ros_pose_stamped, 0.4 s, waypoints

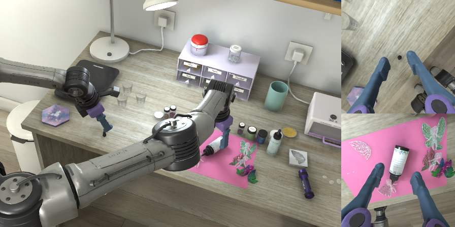R 635 -514 70, 12 -7 -99, -49 -87 0, 56. L 560 -160 69, 26 -22 -94, -64 -77 0, 36. Camera -253 -601 1053, 68 18 -71, 33 -94 7
right_pose: {position: {x: 0.6354, y: -0.5135, z: 0.0702}, orientation: {x: 0.964, y: -0.255, z: 0.067, w: 0.016}}
right_gripper: {position: 0.0557}
left_pose: {position: {x: 0.5596, y: -0.1604, z: 0.0694}, orientation: {x: 0.927, y: -0.332, z: 0.163, w: 0.059}}
left_gripper: {position: 0.0362}

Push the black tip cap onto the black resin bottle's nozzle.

right_pose: {position: {x: 0.6380, y: -0.5130, z: 0.0201}, orientation: {x: 0.964, y: -0.255, z: 0.067, w: 0.016}}
left_pose: {position: {x: 0.5602, y: -0.1592, z: 0.0181}, orientation: {x: 0.927, y: -0.332, z: 0.162, w: 0.059}}
